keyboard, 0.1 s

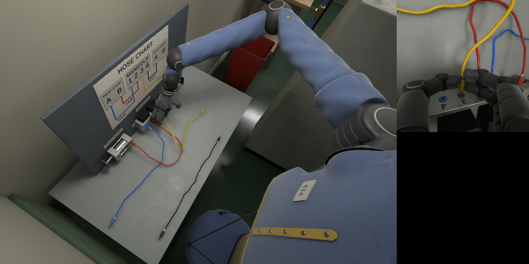R -67 940 591, -18 94 -28, -47 -33 -82, 4, tips 0 -15 158, 15 10 161, -15 13 161. Base. Camera 1011, 13 86 49, 99 -15 0

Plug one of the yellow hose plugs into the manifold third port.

> a2 r1 x4 thumb 0 2 -1 index 0 -3 -1 middle 0 -2 -2
